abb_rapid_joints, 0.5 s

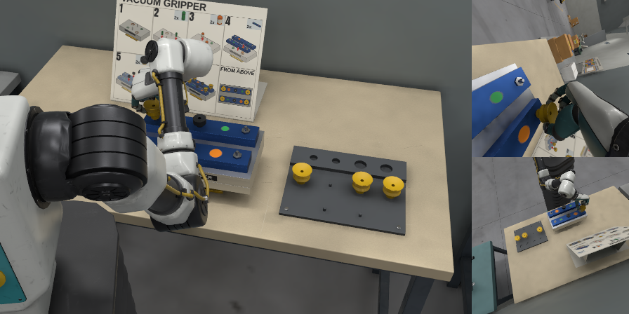R joints 25 13 101 48 -93 -77, 543 -201 150, 43 -3 -90, 11 99 2, 21, tips 9 21 124, 21 69 125, 6 45 63, -10 43 56, -22 42 51. Torso joints 434. Base. Camera -501 -296 938, 73 -7 -68, -10 -99 -1
MoveAbsJ [25.3,12.6,100.7,47.7,-93.3,-77.2], vmax, fine, tool0;
g_MoveTo 20.9;
Set_thumb [8.5,21.1,123.6];
Set_index [21.1,69.4,125.4];
Set_middle [6.5,44.6,62.8];
Set_ring [-10.4,43.3,55.6];
Set_little [-22.2,42.3,50.7];
Set_torso [434.1];
Set_base [0.0,0.0,0.0];

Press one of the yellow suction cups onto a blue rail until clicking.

MoveAbsJ [25.3,12.1,101.9,46.3,-94.0,-77.2], vmax, fine, tool0;
g_MoveTo 42.0;
Set_thumb [14.6,6.5,123.6];
Set_index [19.9,84.0,125.5];
Set_middle [6.5,44.6,68.8];
Set_ring [-10.4,41.3,61.5];
Set_little [-21.2,40.3,55.7];
